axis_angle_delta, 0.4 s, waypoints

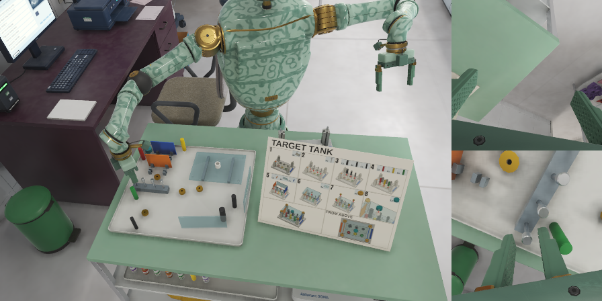R 460 -619 75, 2 1 -100, 94 33 2, 27. L 428 378 231, 38 0 -92, 0 100 0, 110. Base. Camera 1342 -380 1056, -68 9 -73, 21 97 -8

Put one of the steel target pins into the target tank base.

right position: 0.0 0.0 -0.6
left position: 0.0 0.0 0.0
base: 0.0 0.0 0.0
